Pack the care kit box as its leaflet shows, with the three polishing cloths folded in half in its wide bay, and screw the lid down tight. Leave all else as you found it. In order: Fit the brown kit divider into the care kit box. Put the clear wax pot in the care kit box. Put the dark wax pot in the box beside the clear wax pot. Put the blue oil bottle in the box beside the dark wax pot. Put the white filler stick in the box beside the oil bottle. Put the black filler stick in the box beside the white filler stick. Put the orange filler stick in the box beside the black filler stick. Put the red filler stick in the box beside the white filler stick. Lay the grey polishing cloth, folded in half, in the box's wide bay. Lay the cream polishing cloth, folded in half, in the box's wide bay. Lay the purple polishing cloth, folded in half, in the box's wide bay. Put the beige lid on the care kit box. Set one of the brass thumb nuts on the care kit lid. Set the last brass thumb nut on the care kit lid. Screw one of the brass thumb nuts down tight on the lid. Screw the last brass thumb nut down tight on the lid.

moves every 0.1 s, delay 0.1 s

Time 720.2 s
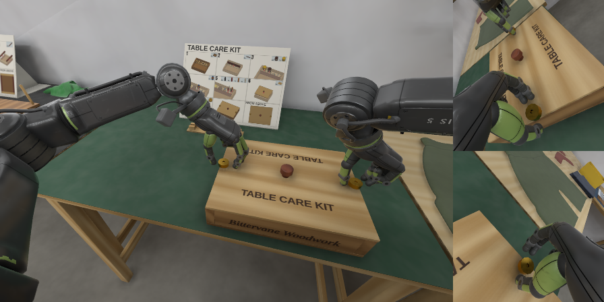C539 R574583326500600501600500507039t514520624i523573625m507574625r490541562l478540555e600517271 L498583343502600501401502514042t516482625i524425625m507424625r490459566l479460559e410551315

R501499499t501501500r500500502l501499503 Lm500502500
R501499498r500500502
R501499497r500500502 Li500495501m500503500
R501500497l500501501
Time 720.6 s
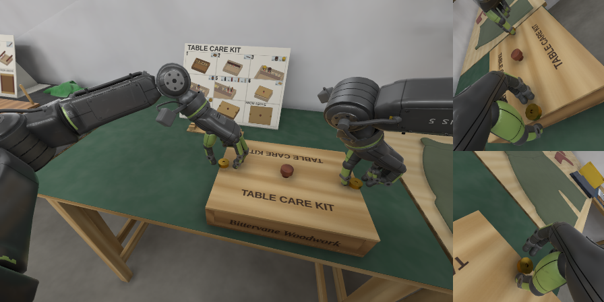C539 R574583325500600501600500507037t515521624i523573625m507573625r490541564l479538558e601517271 L498583343502600500401502514042t516482625i523425626m507425625r490459566l479460559e410551315

R501500497r500499501
R501499497
Lm499500500
hold
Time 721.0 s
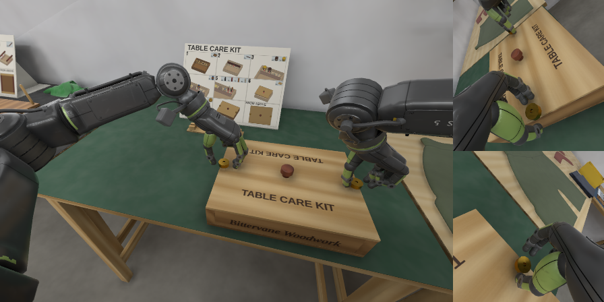C539 R575583324500600501600500507037t515521624i523573625m507573625r490540566l479539559e602517270 L498583343502600500401502514041t516482625i523424626m507426625r490459566l479460559e410551315

Li501496500
Li501497500m500499500
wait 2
R500500499t500505500i500496500m500496500
Li500498501m500498501
Rm500495500 Li500499501
